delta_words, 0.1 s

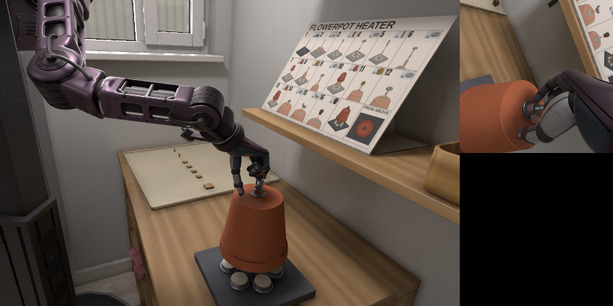R 59 282 537, 21 96 -18, 70 -2 72, 30, tips 13 8 105, 14 65 105, 5 37 62, -8 33 55, -18 32 50. Base. Camera 1319, 2 37 93, 100 -5 0

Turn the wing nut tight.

R right 15 near 15 tipnear 1 ccw 2 tipright 1 open 4t500499500i499508500m500500500l500500500 B500500500
